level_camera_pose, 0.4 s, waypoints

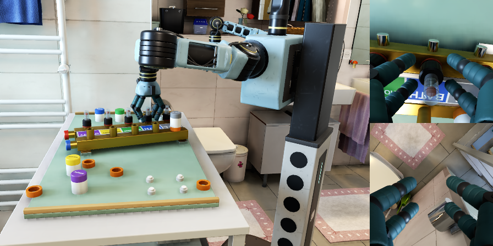R 152 244 1656, 0 100 0, -57 0 -82, 34, tips 18 -25 131, 19 25 131, -19 25 131, -19 -24 131. L -121 350 1134, 0 100 0, 88 0 48, 35, tips 19 26 131, 19 -26 131, -19 -25 131, -19 26 131. Base. Camera 432, 1 31 95, 100 -4 0
R538561664500600500443500418034t500500500i500500500m500500500r500500500 L470587533500600500588500548035t500500500i500500500m500500500r500500500 B500500500

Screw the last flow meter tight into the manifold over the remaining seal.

R538561664500600500443500418033 L472587529500600500584500554035i500499500m500499500
